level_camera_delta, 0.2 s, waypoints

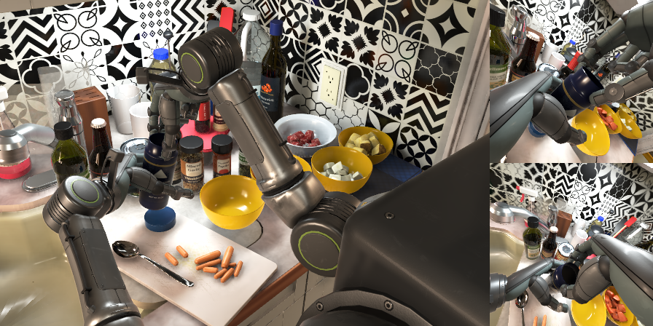R -140 544 827, -20 98 -7, -32 1 95, 44, tips 17 23 148, 28 84 149, 7 85 149, -12 51 67, -26 50 60. L -120 637 836, 83 43 35, 41 -5 -91, 86, tips 18 -4 148, 25 -108 149, 5 -107 149, -15 -108 145, -33 -112 128. Camera 759, 1 58 81, 100 -2 0

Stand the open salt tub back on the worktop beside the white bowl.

R501499501500500500485t502533491i498485496m500484495r500500500l501500500 L472493488500500500501t500501500i500500500m500500500r500501500l500501500
